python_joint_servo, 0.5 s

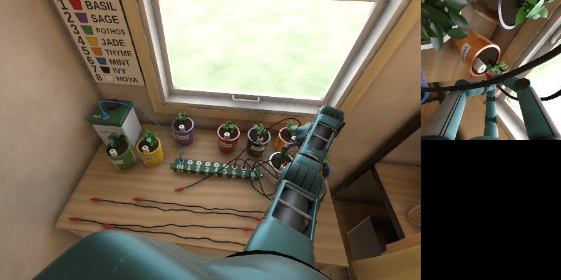R joints -7 54 43 3 -91 -28, 735 136 173, 60 41 -68, 56 40 73, 0, tips 0 2 144, 10 6 151, -10 6 151. Torso joints 685. Base. Head 41 52. Camera 87 50 814, 47 41 -78, 66 -75 0
arm.servo_j([-0.122, 0.936, 0.757, 0.048, -1.584, -0.489])
arm.gripper.move(0.000)
arm.move_thumb(0.000, 0.002, 0.144)
arm.move_index(0.010, 0.006, 0.151)
arm.move_middle(-0.010, 0.006, 0.151)
torso.move(0.685)
base.move(0.000, 0.000, 0.000)
head.move(0.721, 0.900)

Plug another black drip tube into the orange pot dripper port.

arm.servo_j([-0.112, 0.855, 0.856, 0.070, -1.548, -0.498])
arm.gripper.move(0.024)
arm.move_thumb(0.000, 0.012, 0.137)
arm.move_index(-0.021, -0.012, 0.124)
arm.move_middle(0.022, -0.012, 0.124)
